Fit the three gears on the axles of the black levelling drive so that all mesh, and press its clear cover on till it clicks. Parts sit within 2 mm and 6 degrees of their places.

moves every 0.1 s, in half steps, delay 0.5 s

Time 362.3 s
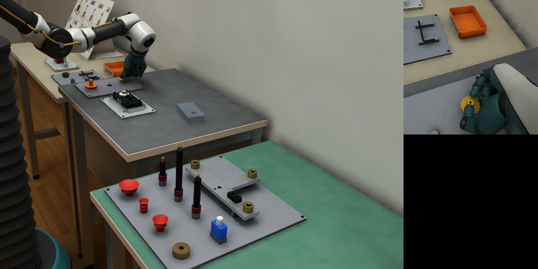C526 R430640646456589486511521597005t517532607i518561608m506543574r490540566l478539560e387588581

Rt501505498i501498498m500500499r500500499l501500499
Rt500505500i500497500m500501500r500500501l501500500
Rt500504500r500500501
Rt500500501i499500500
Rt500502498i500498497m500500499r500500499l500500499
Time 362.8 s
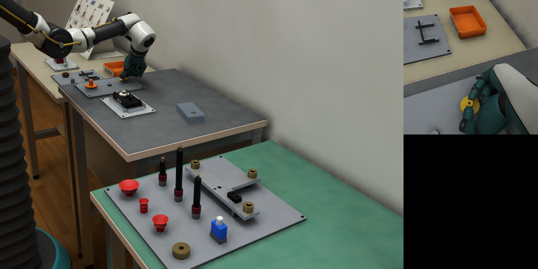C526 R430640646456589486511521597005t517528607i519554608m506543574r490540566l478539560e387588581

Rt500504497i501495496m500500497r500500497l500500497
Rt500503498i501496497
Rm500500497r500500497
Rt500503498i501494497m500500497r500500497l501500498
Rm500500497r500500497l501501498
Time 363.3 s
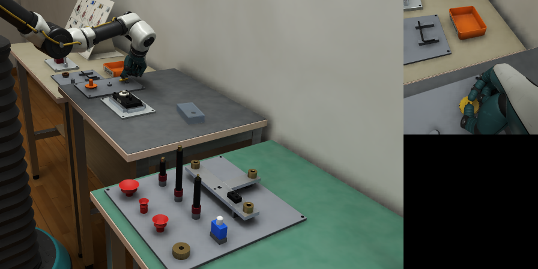C526 R430640646456589486511521597001t517532607i519553608m506544574r490540567l479539560e388588581

Ri501494496m500500497r500500497l501501498
R496490500t500503497m500500497r500500497l500500498
R498478500
R500458488502502500500m500500497r500501497l500500498
R503438468506504504500
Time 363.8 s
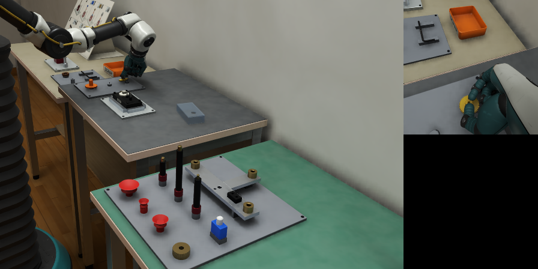C526 R430640646456589486511521597001t518533606i519554608m507544570r490540562l479539556e388588581

R510436440510506506500m500500497l500501498
R516452414510508508500
R519472395510510508500m500501498r499501499l500501499
R521484387512508508500
R521492389512508508500
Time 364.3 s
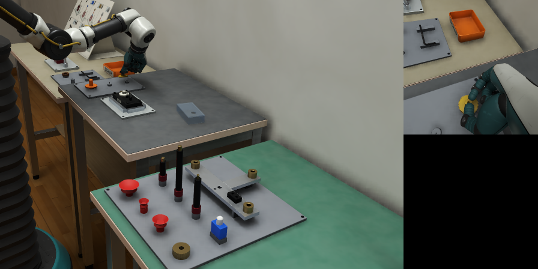C526 R430634644456589487512520597001t518534606i519554608m507544566r490540558l479540553e387589580

R521494389512508508500r500501499l500501499
R519494389512508510500
R519494391512508508500
R517494403510508506500
R514494420510506506500
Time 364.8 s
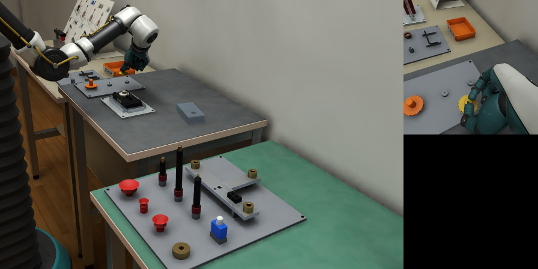C526 R435625620451587500519511598001t518534606i519554607m507545563r490542557l478541551e391599558

R508500444508504504500
R503512472
R500516492500502502500
hold
hold
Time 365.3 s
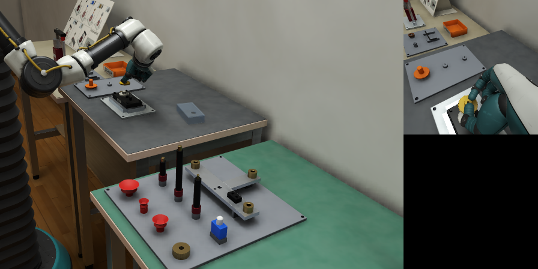C526 R441625593446583512525502597001t518534606i519554607m507545563r490542556l478542551e397597521

hold
hold
R500498500496502496500
R502498502492510492500
R504500504488514492500
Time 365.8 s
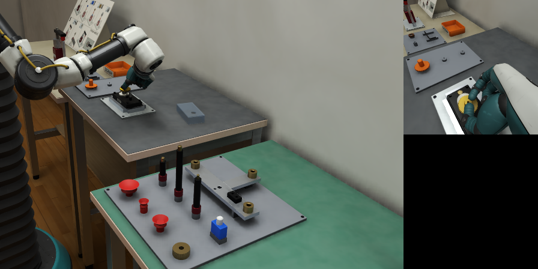C526 R442627588445582516527500596001t518534606i519554607m507545563r490542556l478542551e398594512

R502502502
R500502502
R498504500500500498500
R498506500t498503497i501494497r500501500
R498508500
R498508502
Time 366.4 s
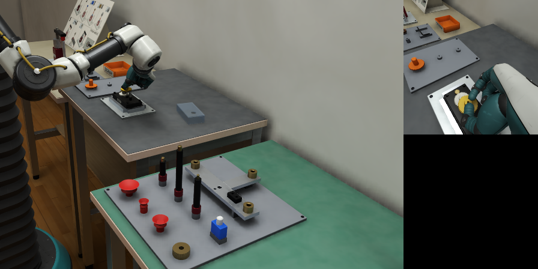C526 R443627588449585514533504594001t518534606i519554607m507545563r490542556l478542551e397595512

R498508502
R498506500
R498506500
R498506500
hold
